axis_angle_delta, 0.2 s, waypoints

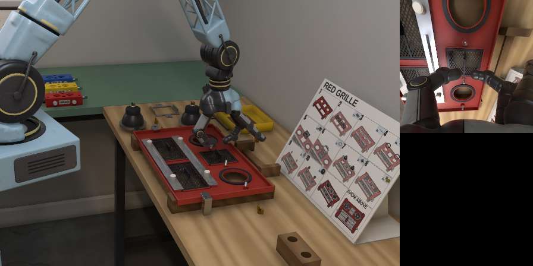R 661 -41 45, 8 -3 -100, 95 -30 9, 18, tips 0 -23 158, 30 125 157, 0 19 160, -30 122 159. Camera -332 -1118 728, 59 70 -41, 78 -62 6

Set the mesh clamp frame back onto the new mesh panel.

position: 0.0 -0.1 1.8; rotation: 0.16 0.93 -0.34 0.1; gripper: 1.6; thumb: 0.0 0.2 0.0; index: 0.0 0.0 0.0; middle: 0.0 0.0 0.0; ring: 0.0 0.3 -0.3
